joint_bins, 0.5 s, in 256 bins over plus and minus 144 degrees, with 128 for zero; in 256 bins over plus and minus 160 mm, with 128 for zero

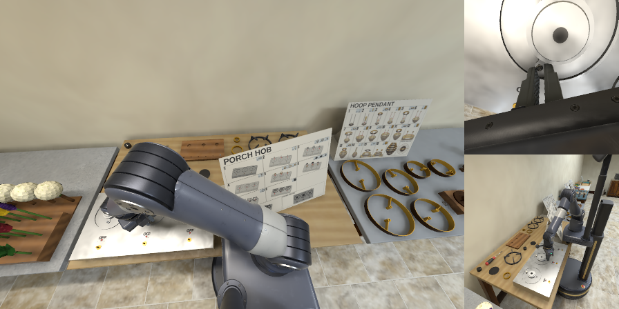R joints -73 54 78 0 47 30, 205 485 80, 0 0 -100, 68 -73 0, 10. Torso joints 581. Base. Camera 13 149 778, 59 -5 -81, -9 -100 0

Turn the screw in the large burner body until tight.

127 129 127 128 129 180 13 128 128 128 128
